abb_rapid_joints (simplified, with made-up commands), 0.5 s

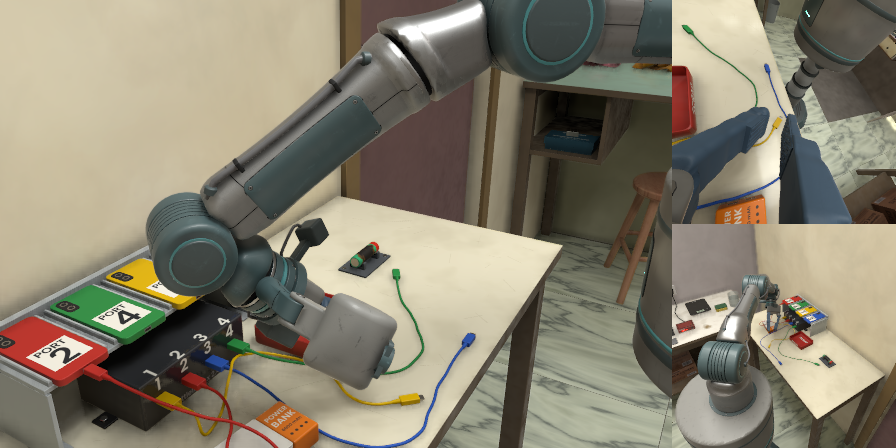R joints -60 77 48 -5 104 -14, 324 464 100, -31 -69 -65, -94 32 11, 20. Torso joints 305. Camera -64 947 526, 61 -67 -41, -74 -67 -1
MoveAbsJ [-59.8,77.0,48.0,-4.8,104.1,-13.6], v10, fine, tool0;
g_MoveTo 20.0;
Set_torso [305.2];

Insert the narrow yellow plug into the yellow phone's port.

MoveAbsJ [-56.5,83.4,47.7,3.2,108.0,-9.5], v150, fine, tool0;
